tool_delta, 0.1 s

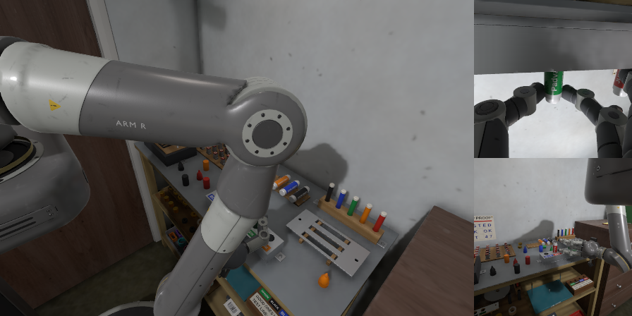R 60 498 452, 61 1 79, -79 -1 61, 18, tips 0 -22 175, 30 94 176, 0 20 178, -30 94 177. Base. Camera 584, 1 55 83, 100 -2 0

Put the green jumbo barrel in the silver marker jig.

R501500500500500500486t500502500i500500500m500497499r500500500 B500500500
